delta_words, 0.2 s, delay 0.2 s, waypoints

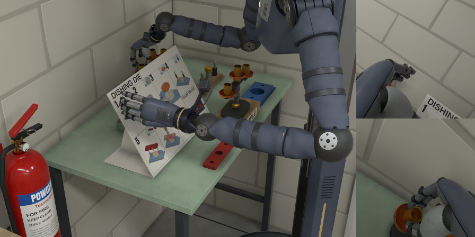R -155 846 1807, 0 100 -1, -86 0 51, 20, tips 14 29 124, 24 63 125, 6 64 125, -10 40 60, -21 39 54. L -107 686 1260, -42 18 89, 88 32 35, 96, tips 15 12 123, 21 -106 124, 4 -106 125, -13 -107 122, -28 -104 102. Base. Camera 989, -1 51 86, 100 2 0

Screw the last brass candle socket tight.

R near 1 tipaway 1 cw 8 open 1t500499500i500501500m500501500r500501501l500500501 B500500500
